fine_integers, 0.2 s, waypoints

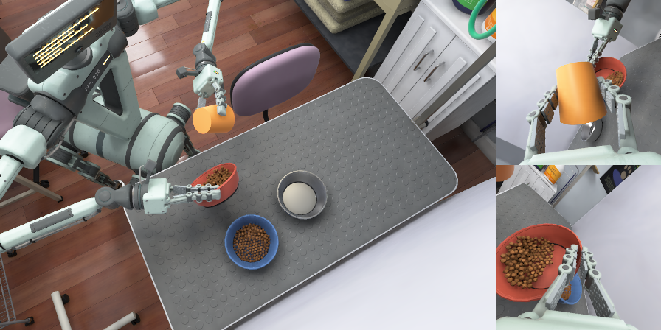R 578 -208 1032, 88 46 -13, 44 -67 60, 6. L 494 -20 1047, 49 -86 12, -53 -41 -75, 72. Camera 734 -391 1779, -13 35 -93, 93 37 1
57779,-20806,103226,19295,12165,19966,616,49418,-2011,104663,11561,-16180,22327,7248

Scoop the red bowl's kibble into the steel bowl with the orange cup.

58066,-17579,102112,22611,11541,17503,119,49698,-3425,104411,13792,-13084,21193,6579
